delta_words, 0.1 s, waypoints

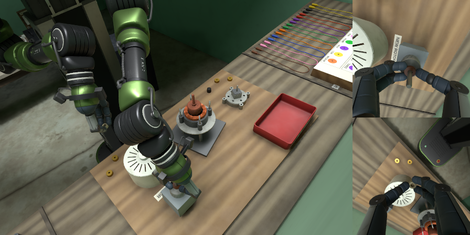R -264 464 394, 0 100 0, -5 0 100, 6, tips 0 -12 145, 12 10 146, -12 12 146. L -59 550 235, -2 100 2, 80 3 -59, 14, tips 0 16 129, 12 -16 130, -12 -14 130. Base. Camera 658, -9 75 65, 99 11 0

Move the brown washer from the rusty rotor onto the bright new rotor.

R right 0 tipaway 0 close 6t500503499i500496499m500496499 L left 1 up 1 open 7t500503500i500496500m500496500 B500500500
